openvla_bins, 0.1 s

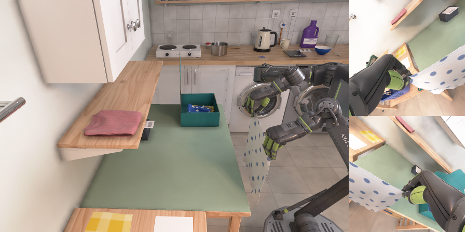R 351 -10 1033, -17 85 51, -98 -17 -3, 0, tips 15 43 124, 22 51 126, 4 48 126, -12 47 122, -28 87 110. L 333 125 814, -16 85 51, 99 15 5, 0, tips 14 -42 122, 22 -48 125, 5 -46 125, -13 -47 121, -28 -49 109. Base. Camera 1625, -3 -86 -51

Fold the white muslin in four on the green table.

128 135 133 129 127 130 0 128 128 128 128 128 128 128 128 128 128 128 128 128 128 128 128 135 132 129 127 129 0 128 128 128 128 128 128 128 128 128 128 128 128 128 128 128 128 128 128
